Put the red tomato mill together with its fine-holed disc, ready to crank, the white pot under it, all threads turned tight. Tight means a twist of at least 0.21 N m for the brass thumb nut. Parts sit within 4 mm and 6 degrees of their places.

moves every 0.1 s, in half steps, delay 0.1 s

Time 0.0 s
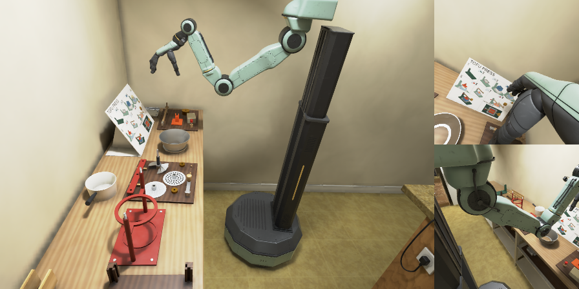C532 R439598583500600500401500512115t519487648i527625649m505626650r484626645e519610580

hold
Rt508504502i500504499m500501500
Rt544531501i502518492m500511498r500505499
Rt569567485i505534480m500527495r498514495
Rt562598460i506540471m500541486r496535482
Rt516605443i505529476m501544476r495535480
Rt482578453m501525483r496530479
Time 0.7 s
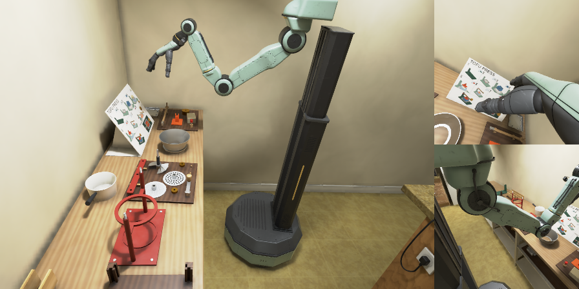C532 R439598583500600500401500512076t595564626i532659629m505660641r481650636e519610580

Rt477539476i502507493m501515486r498511491
Rt488511495i501501498m500504495
Ri499480511m500490507r500496503
Rt503497503i497450514m500458519r502472514
Rt502496503i496438504m500437513r503445513
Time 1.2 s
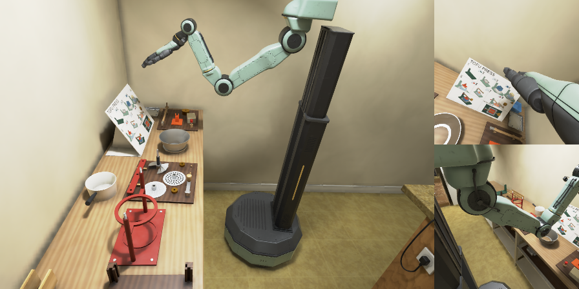C532 R439598583500600500401500512026t574620592i533657629m506674630r478666624e519610580

Rt501497502i497451493m500439499r504439504
Rt502497502i499476491m500463493r502456493
Rt502498502
Rt503498500m500493497r500492496
Rt502498500r500496497
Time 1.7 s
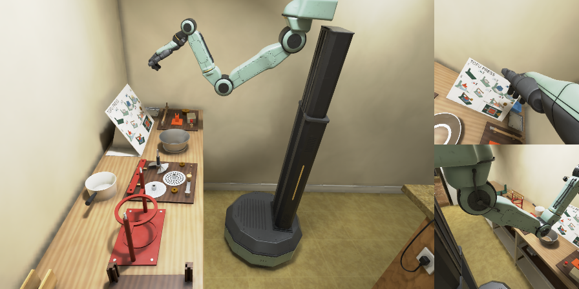C532 R439598583500600500401500512000t578616595i530597626m506604636r482597629e519610580

Rm500498498 B500500501
B500500504
B500500509
B500500513
B500500517
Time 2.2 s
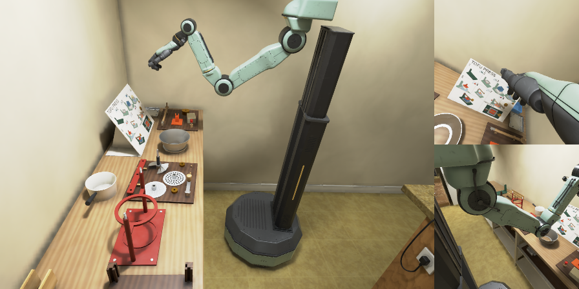C532 R439598580500600500401500510000t579615595i530597626m506601633r482594626e519610578

B499500521
R500500497 B499500526
B499500530
B500500533
B500500536
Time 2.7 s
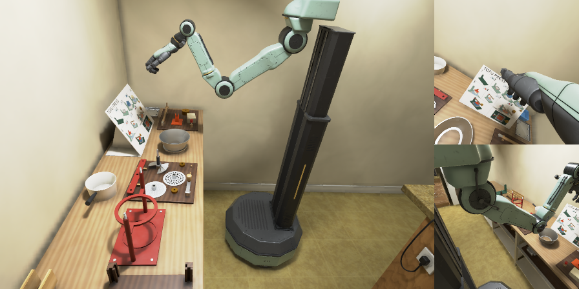C532 R439598562500600500400500501000t579615595i530597626m506601633r482594626e519610567

B499500540
B499500543
B499500547
R502498499 B499500550
B499500553
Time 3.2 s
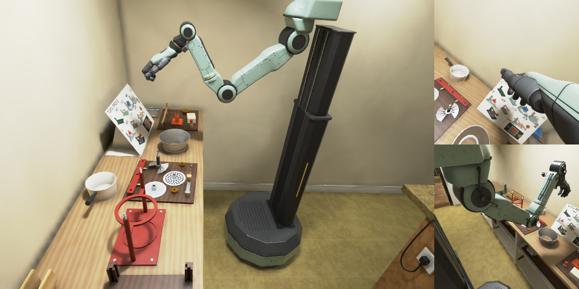C532 R444598533500600500401500484000t579615595i530597626m506601633r482594626e522610551

B499500555
B499500558
R502500499 B499500560
B499500562
B499500564
